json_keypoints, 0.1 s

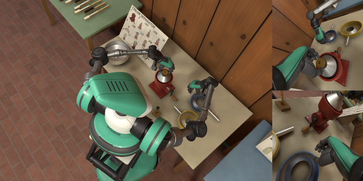R 575 -232 72, -2 -17 -99, 2 98 -17, 21, tips 15 29 124, 21 65 126, 4 65 125, -13 66 122, -28 68 109. L 525 -4 223, 2 2 -100, -51 86 1, 40, tips 15 -19 124, 21 -74 125, 4 -75 125, -13 -75 121, -27 -77 110. Base. Camera -248 -277 1502, 38 25 -89, 56 -83 1
{"right": {"points": [576.8, -211.2, 190.1, 574.4, -252.1, 75.5, 575.3, -211.4, 68.4], "thumb": [14.8, 28.8, 124.3], "index": [21.3, 65.0, 125.7], "middle": [4.1, 65.3, 125.1], "ring": [-12.5, 66.0, 122.0], "little": [-27.8, 68.0, 109.5]}, "left": {"points": [523.2, -5.9, 343.1, 509.9, 21.8, 223.3, 540.3, -29.9, 223.0], "thumb": [14.7, -19.5, 124.4], "index": [21.2, -74.3, 125.5], "middle": [3.7, -74.5, 125.3], "ring": [-12.5, -75.0, 121.5], "little": [-27.2, -76.9, 109.6]}, "base": [0.0, 0.0, 0.000]}

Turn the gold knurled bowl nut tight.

{"right": {"points": [576.8, -211.3, 190.1, 574.4, -252.4, 75.5, 575.4, -211.5, 68.3], "thumb": [14.6, 28.7, 124.4], "index": [21.3, 65.2, 125.8], "middle": [4.1, 65.4, 125.2], "ring": [-12.6, 65.9, 122.0], "little": [-27.7, 67.9, 109.4]}, "left": {"points": [523.1, -7.1, 342.7, 499.3, 12.4, 222.9, 548.6, -21.6, 222.6], "thumb": [14.8, -19.3, 124.4], "index": [21.4, -74.9, 125.5], "middle": [3.7, -74.6, 125.2], "ring": [-12.5, -75.1, 121.4], "little": [-27.2, -76.2, 109.6]}, "base": [-0.1, 0.0, 0.000]}
